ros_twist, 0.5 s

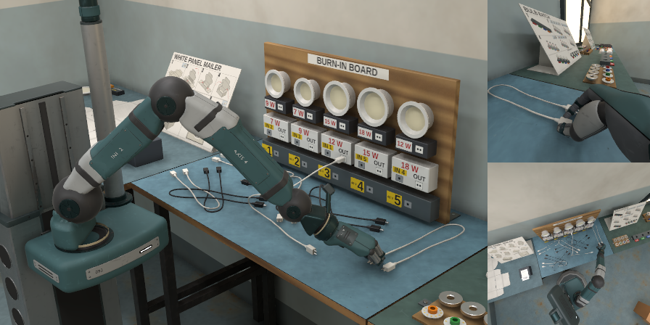R 582 442 16, 3 64 -77, 100 -6 0, 3, tips 16 34 124, 16 60 125, 7 44 72. Base. Camera 1320 -673 802, -67 64 -38, 71 70 -5

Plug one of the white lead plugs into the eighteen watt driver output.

twist: {linear: {x: -0.004, y: -0.030, z: 0.052}, angular: {x: 0.00, y: 0.00, z: -0.03}}
gripper: {position: 0.000}
thumb: {thumb_x: -0.001, thumb_y: -0.013, thumb_z: 0.004}
index: {index_x: -0.003, index_y: 0.012, index_z: 0.004}
middle: {middle_x: 0.000, middle_y: 0.000, middle_z: -0.008}
cmd_vel: {linear: {x: 0.000, y: 0.000}, angular: {z: 0.000}}
